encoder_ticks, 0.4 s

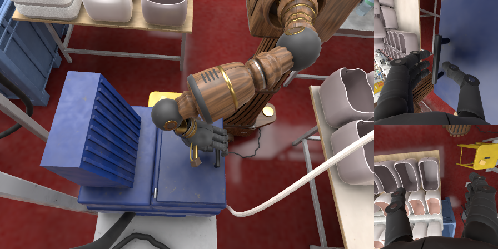R joints -6 144 117 -41 63 108, 435 -370 1369, 0 0 -100, 0 100 0, 126, tips 0 -75 145, 23 74 147, 0 74 147, -23 74 147. L joints -30 117 66 -72 108 -23, 327 718 1310, -64 6 -77, 77 0 -64, 26, tips 0 23 145, 23 -21 147, 0 -21 147, -23 -21 147. Torso joints 939. Camera 457 951 1980, -5 -41 -91, -100 -3 7
1985,3690,3384,1585,2762,3272,126,0,-75,145,23,74,147,0,74,147,-23,74,147,1702,3378,2801,1230,3277,1781,26,0,23,145,23,-21,147,0,-21,147,-23,-21,147,939

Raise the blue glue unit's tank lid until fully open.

1986,3689,3385,1584,2762,3274,126,0,-75,145,23,74,147,0,74,147,-23,74,147,1737,3339,2829,1188,3284,1796,14,0,16,145,23,-15,147,0,-15,147,-23,-15,147,939
